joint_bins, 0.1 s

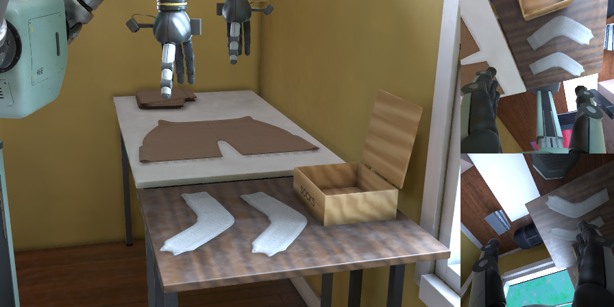R joints -34 146 52 101 -81 43 55, 507 -245 425, 0 0 -100, 0 100 0, 126, tips 0 -75 145, 23 74 147, 0 74 147, -23 74 147. L joints 137 14 -131 76 -79 50 -130, 595 162 426, 0 0 -100, 0 -100 0, 126, tips 0 76 145, 23 -74 147, 0 -74 147, -23 -74 147. Torso joints 730. Base. Camera 761 -1469 677, -11 95 -31, 99 11 0

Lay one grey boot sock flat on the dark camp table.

128 128 128 129 128 128 129 255 128 128 128 128 128 128 128 128 128 128 128 128 128 129 128 129 128 128 128 255 128 128 128 128 128 128 128 128 128 128 128 128 128 141 117 127
